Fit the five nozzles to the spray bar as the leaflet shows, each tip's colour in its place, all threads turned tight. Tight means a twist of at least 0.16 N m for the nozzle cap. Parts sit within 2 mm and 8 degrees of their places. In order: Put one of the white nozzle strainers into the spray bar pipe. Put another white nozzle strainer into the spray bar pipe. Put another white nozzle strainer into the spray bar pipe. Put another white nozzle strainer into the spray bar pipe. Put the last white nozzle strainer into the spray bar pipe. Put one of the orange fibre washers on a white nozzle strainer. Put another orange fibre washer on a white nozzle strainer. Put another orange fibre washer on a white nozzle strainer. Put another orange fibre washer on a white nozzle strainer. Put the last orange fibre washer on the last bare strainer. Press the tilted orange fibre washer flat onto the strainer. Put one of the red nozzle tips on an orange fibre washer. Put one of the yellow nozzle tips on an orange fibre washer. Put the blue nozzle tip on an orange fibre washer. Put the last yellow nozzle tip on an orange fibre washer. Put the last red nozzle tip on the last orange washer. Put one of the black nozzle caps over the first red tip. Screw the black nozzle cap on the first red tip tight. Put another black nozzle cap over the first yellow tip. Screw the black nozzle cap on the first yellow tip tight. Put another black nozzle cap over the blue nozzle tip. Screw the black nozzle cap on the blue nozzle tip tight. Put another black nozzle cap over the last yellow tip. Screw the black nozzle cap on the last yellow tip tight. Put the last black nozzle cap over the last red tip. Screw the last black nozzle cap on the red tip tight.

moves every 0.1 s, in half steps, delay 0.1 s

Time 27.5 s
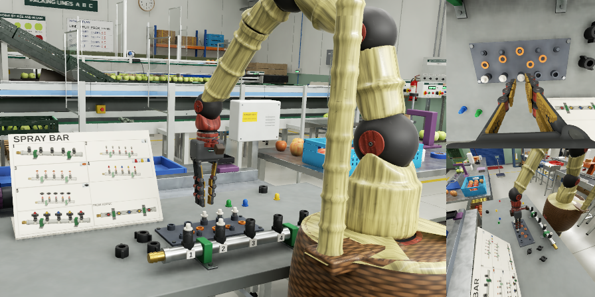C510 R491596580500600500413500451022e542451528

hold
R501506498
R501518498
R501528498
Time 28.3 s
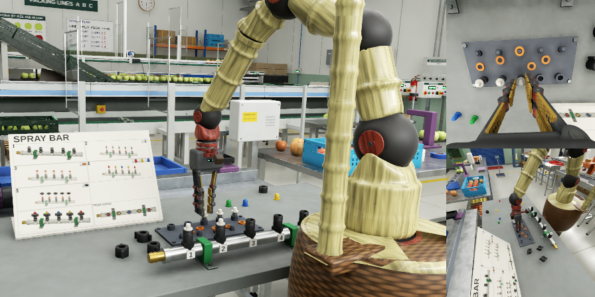C510 R491604580501600500413500451022e539455530

hold
hold
hold
hold
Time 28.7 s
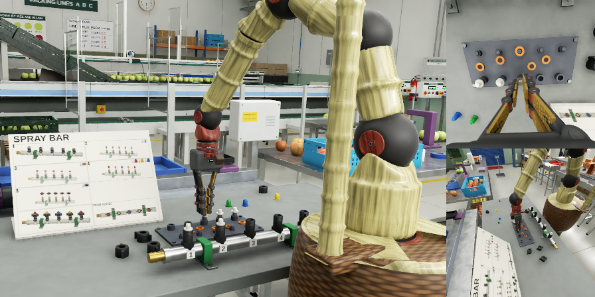C510 R491603580500600500413500451011e539455530

R501496498502500501496
hold
hold
hold
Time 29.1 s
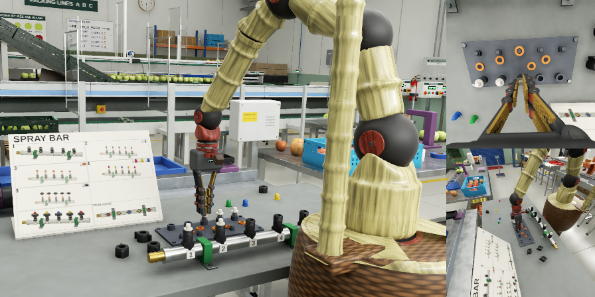C510 R491603580500600501413500451010e539455530

R503480500
R505462497
R515446481
R529444462
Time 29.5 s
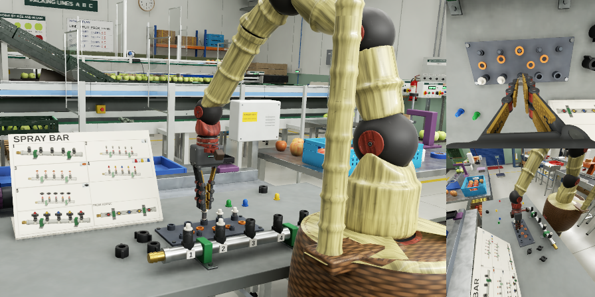C510 R492597578500600501413500451010e542451527

R542442442
R554444428
R559446421
R560448420
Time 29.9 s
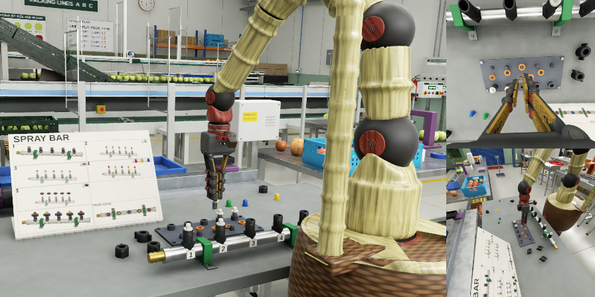C510 R502586564499600502413500451010e554440513

R558452419
R560456417
R560460417
R557464420
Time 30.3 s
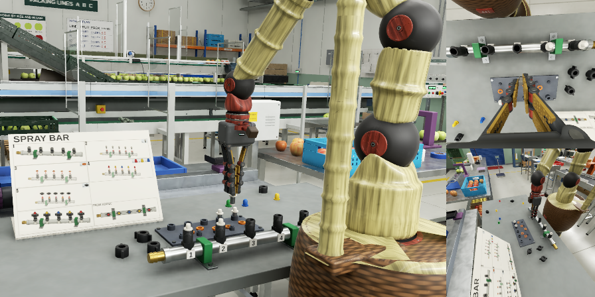C510 R514577547499600502413500451010e568432497

R546478437
R533494457
R518510478496500499500
R508516494
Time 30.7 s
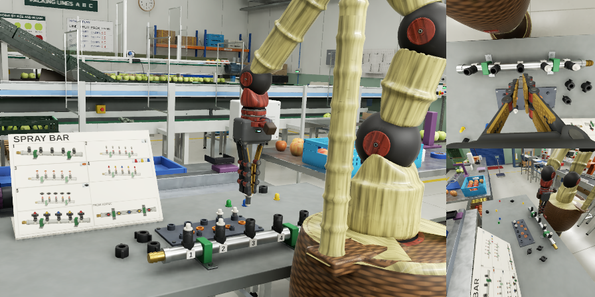C510 R521575537500600501413500451010e575430490

R503514500
R503508500
hold
hold
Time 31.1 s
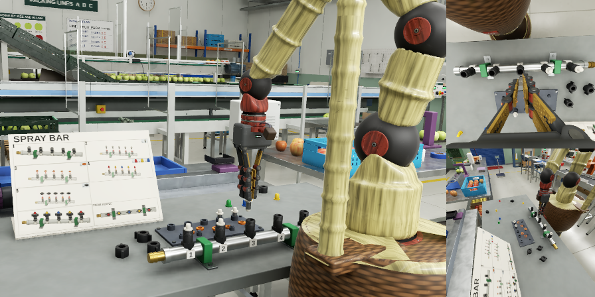C510 R521578537500600500413500451010e574431492

hold
R501498498
hold
hold
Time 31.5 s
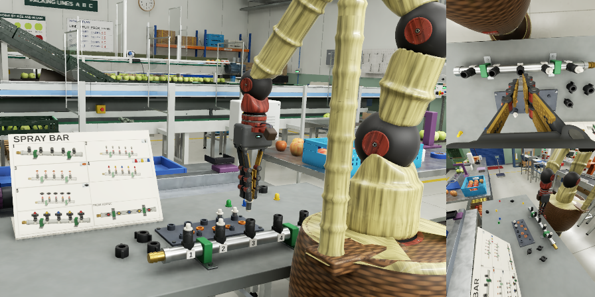C510 R521578537500600500413500451010e574431492

hold
R507502495
R509506492
R509510489
R509510489
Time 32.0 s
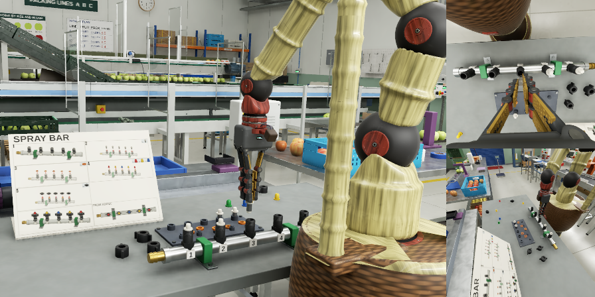C510 R522579536500600500413500451010e574431492

R508510491
R504508495
R503508500
R503510500
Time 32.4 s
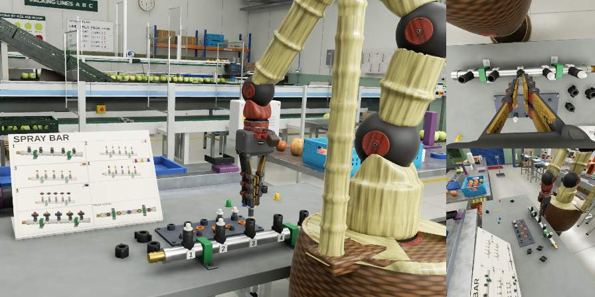C510 R522582534500600500413500451010e573432493

R503516500
R504522498
R504524498
R503522500
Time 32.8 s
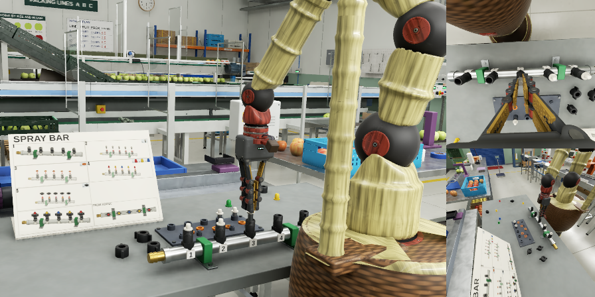C510 R523586534500600500413500451010e569433495

R503514500
R504508498
R504502498
hold
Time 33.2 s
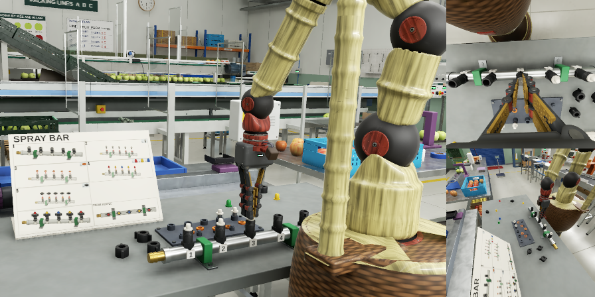C510 R522589534500600500413500451010e568434497

hold
R504500498500500500510
R504500498500500500509
hold
hold
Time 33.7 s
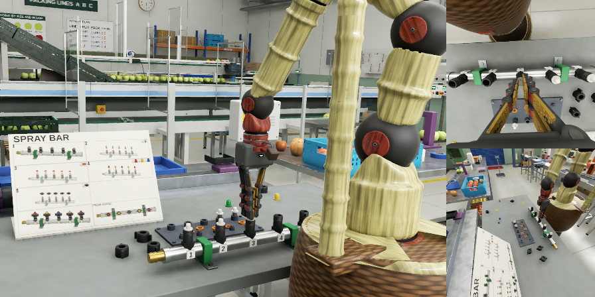C510 R523590534500600500413500451013e568434497

hold
hold
hold
hold
R501484498
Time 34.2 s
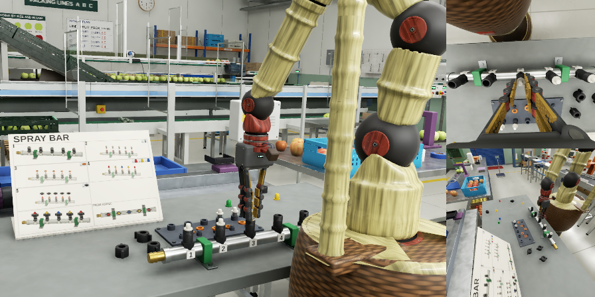C510 R523590534500600500413500451019e568434497

R500470503500500500503
R495462519
R487464541
R476474571
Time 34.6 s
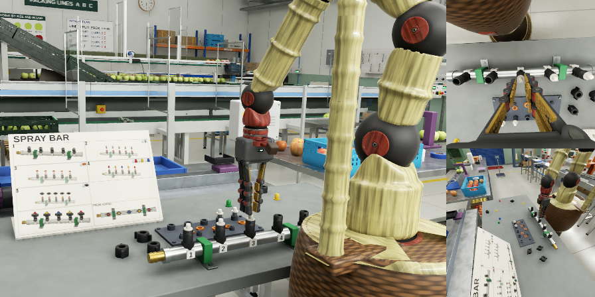C510 R522584537500600500413500451019e570433496

R468490590
R463502599
R465508600
R466512599
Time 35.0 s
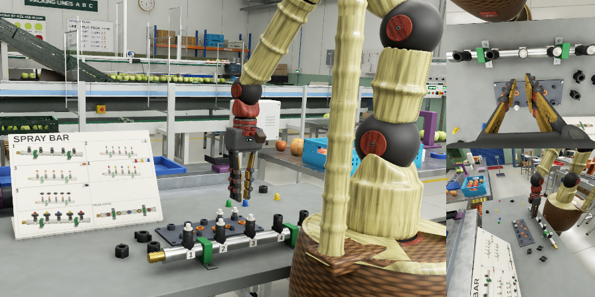C510 R514583556500600499413499451022e561437508

R467514597
R467518594
R468522593
R475526575
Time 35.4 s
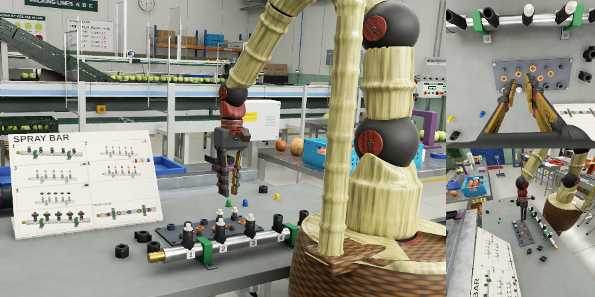C510 R507587577500600499413500451022e552444523

R483526553
R493526525
R499526504
R503522497
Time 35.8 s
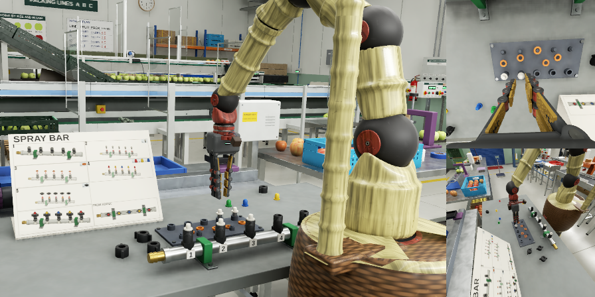C510 R503593587500600499413500451022e548449530

R503512497
R503504500
hold
hold
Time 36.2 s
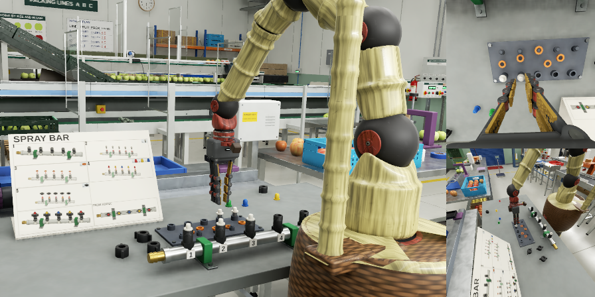C510 R503596587500600500413500451022e548451530

hold
R501506498
R501518498
R501528498
R501530498500500500485
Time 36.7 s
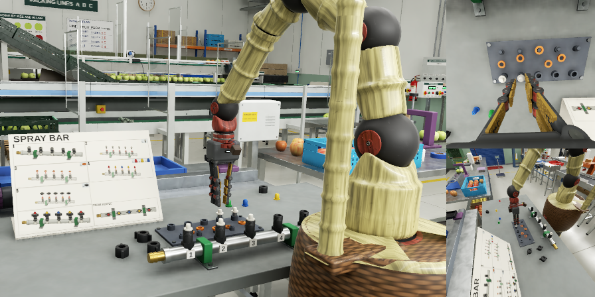C510 R503599587500600500413500451022e546453532

R504522498
R504508498
R504500498
hold
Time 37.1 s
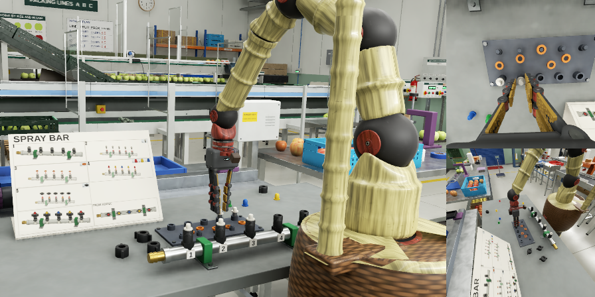C510 R503603586500600500413500451022e545454533

hold
hold
hold
hold
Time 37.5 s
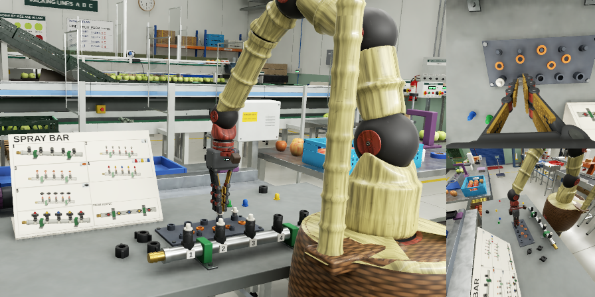C510 R503603586500600500413500451011e545454533

R503480500500500500496
R505460497
R518446484
R535442467
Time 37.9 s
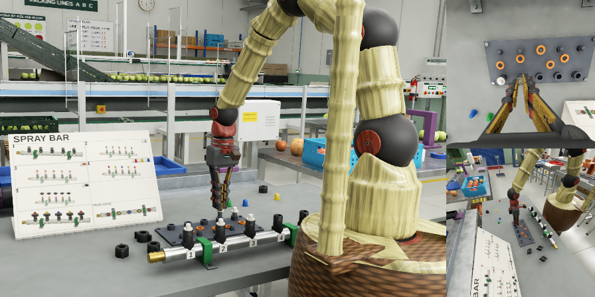C510 R503599586500600500413500451010e548450530

R553442448
R565442436
R571448429
R572450427
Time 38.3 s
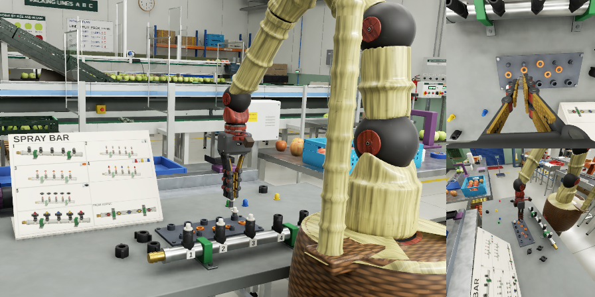C510 R514587574499600501413500451010e560439516

R573454426
R575456427
R576460425
R571464429
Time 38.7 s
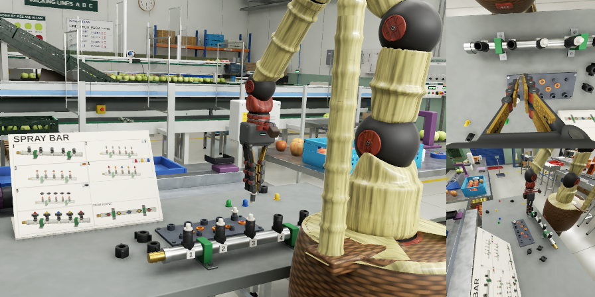C510 R530578559499600501413500451010e574432498

R558478441
R542494462
R522510482
R508516494
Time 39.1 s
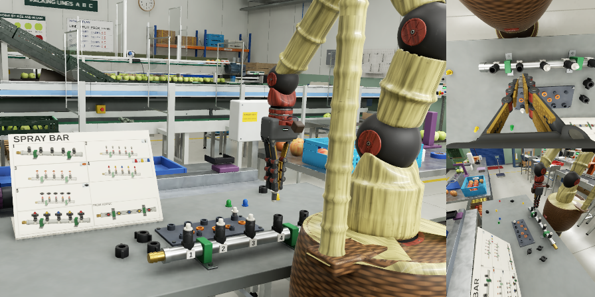C510 R540575548500600500413500451010e580430490

R503516500
R504508498
R505502497
R504498498502500501500
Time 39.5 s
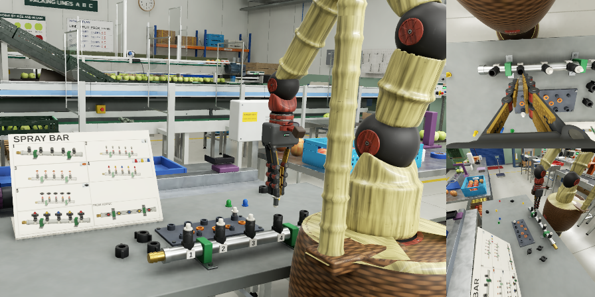C510 R541578548500600500413500451010e579430491

hold
hold
hold
hold
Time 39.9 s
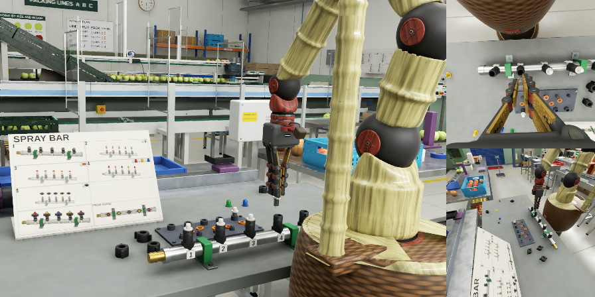C510 R541578548500600500413500451010e579430491

R505502494
R508506491
R509510489
R509510489
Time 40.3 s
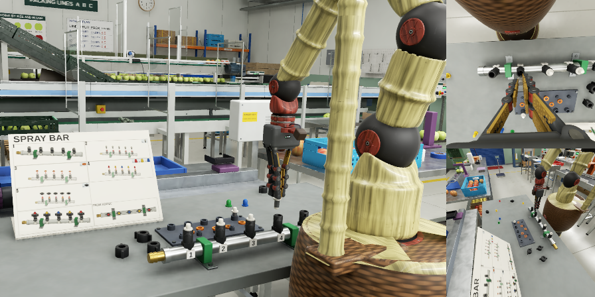C510 R541579547500600500413500451010e579431491

R508510491
R505508497
R504510498
R504512498
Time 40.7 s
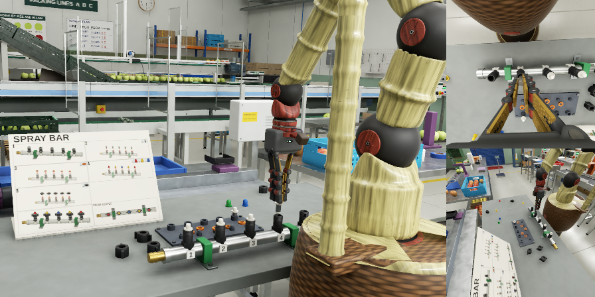C510 R542582545500600500413500451010e579431492

R504516498
R503520500
R503522500
R503522500
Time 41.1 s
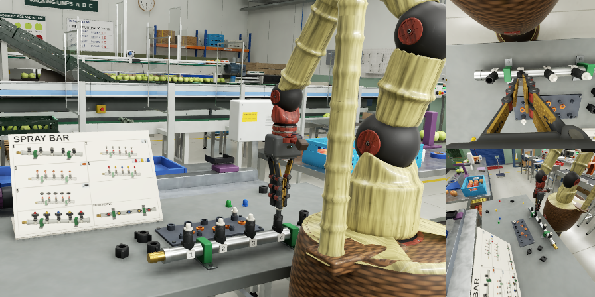C510 R542586545500600500413500451010e576433496

R503516500
R501508498
R501502498
hold
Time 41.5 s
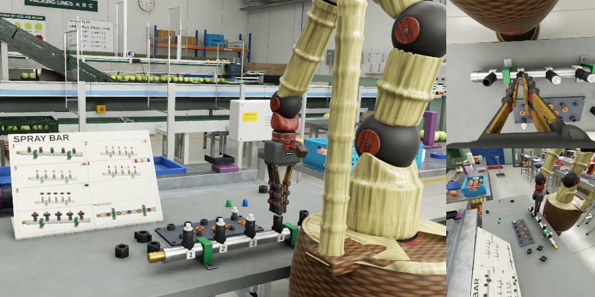C510 R542590545500600500413500451010e575434498

hold
R503502500500500500510
R503502500500500500509
hold
hold
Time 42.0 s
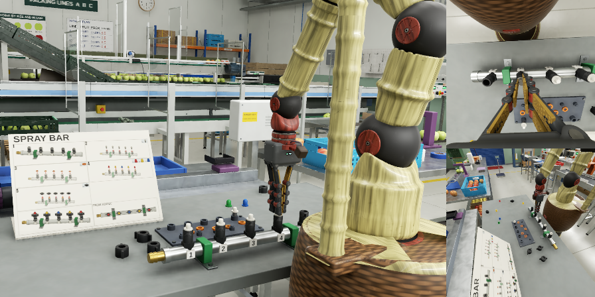C510 R542590545500600500413500451013e575434498

hold
hold
hold
hold
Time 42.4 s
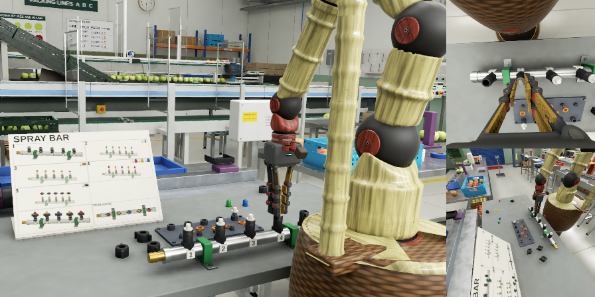C510 R542590545500600500413500451019e575434498

hold
R503482500
R502468501500500500503
R492464516
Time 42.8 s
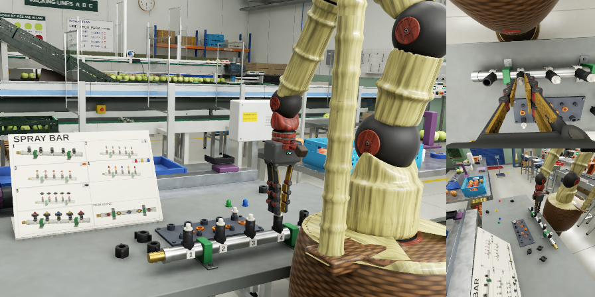C510 R542587546500600501413500451019e576433496

R481472536
R465482565
R454490581
R451498589
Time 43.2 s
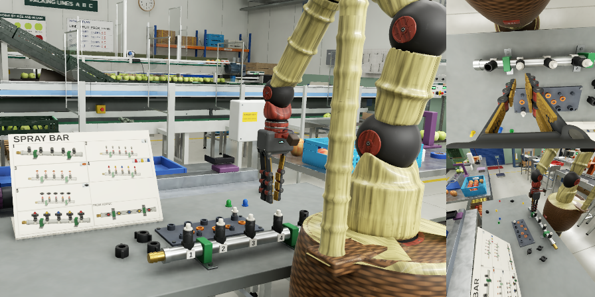C510 R535583558500600500413500451022e572434503

R451502589
R452506587
R452508587
R452514587
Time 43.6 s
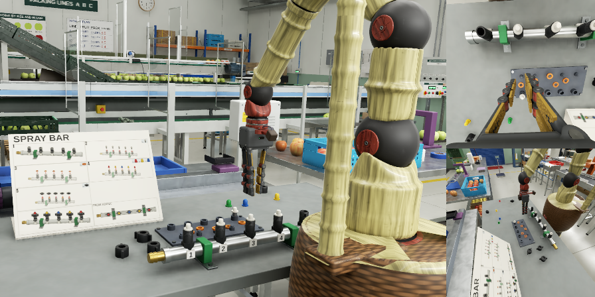C510 R524585577501600500413500451022e563439518

R453518583
R462526569
R474530551
R488532524
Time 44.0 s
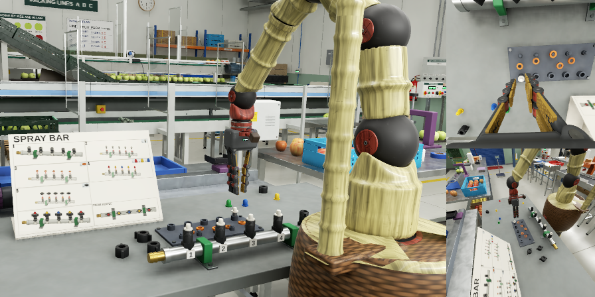C510 R515591592501600499413500451022e555447530

R499528504
R504520495
R504510498
R503504500
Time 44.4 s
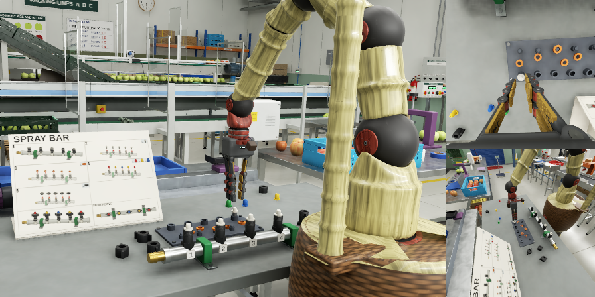C510 R515596593500600500413500451022e553450533

hold
hold
hold
R503506497
R503518497499500502500
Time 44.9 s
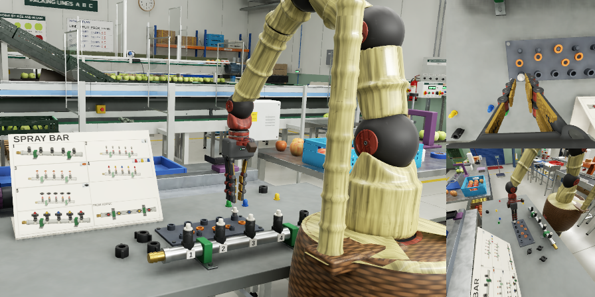C510 R515596593500600500413500451022e553450533

R503530497
R503530500500500500485
R503522500
R501508498
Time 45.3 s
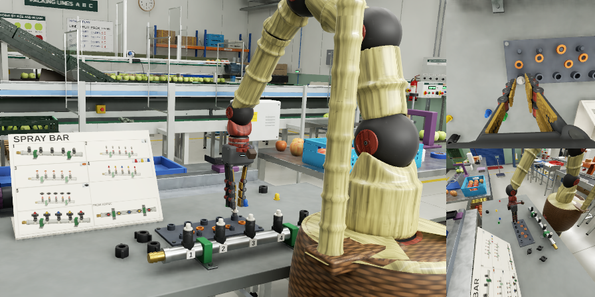C510 R514603593500600500413500451022e551454536

hold
hold
hold
R503498500
